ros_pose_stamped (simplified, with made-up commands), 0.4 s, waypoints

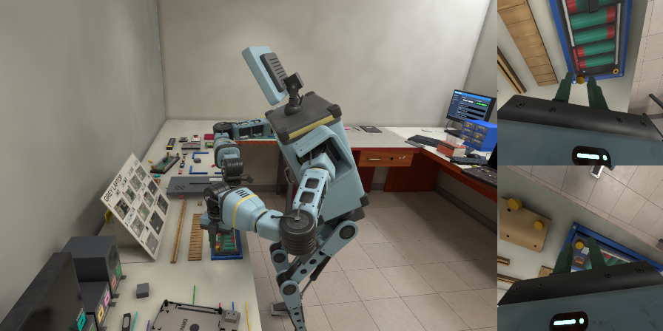R 357 97 847, 0 2 -100, -64 77 1, 29. L 421 324 847, 0 1 -100, -92 39 0, 29. Base. Camera 418 1198 1530, -10 -92 -39, -99 10 4
right_pose: {position: {x: 0.3572, y: 0.0973, z: 0.8473}, orientation: {x: -0.342, y: 0.940, z: 0.007, w: 0.003}}
right_gripper: {position: 0.0289}
left_pose: {position: {x: 0.4213, y: 0.3238, z: 0.8472}, orientation: {x: -0.552, y: 0.834, z: 0.001, w: 0.004}}
left_gripper: {position: 0.0289}
base: {forward: 0.0000, left: 0.0000, turn_left: 0.000}

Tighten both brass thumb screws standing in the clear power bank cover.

right_pose: {position: {x: 0.3571, y: 0.0977, z: 0.8473}, orientation: {x: -0.444, y: 0.896, z: 0.006, w: 0.006}}
right_gripper: {position: 0.0089}
left_pose: {position: {x: 0.4216, y: 0.3238, z: 0.8472}, orientation: {x: -0.643, y: 0.766, z: 0.002, w: 0.004}}
left_gripper: {position: 0.0089}
base: {forward: 0.0000, left: -0.0001, turn_left: 0.000}
